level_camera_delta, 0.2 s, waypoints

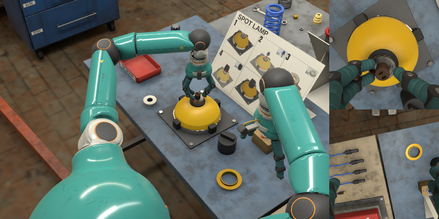R 224 873 706, 0 100 0, -43 0 90, 126, tips 0 -75 146, 12 74 147, -12 74 147. L 87 1065 1134, 1 100 0, 100 -1 0, 26, tips 0 22 145, 12 -21 146, -12 -21 147. Base. Camera 1193, -2 71 70, 100 3 0

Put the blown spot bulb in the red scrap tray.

L500500500500500500489t500497499i500502499m500502499 B500500500
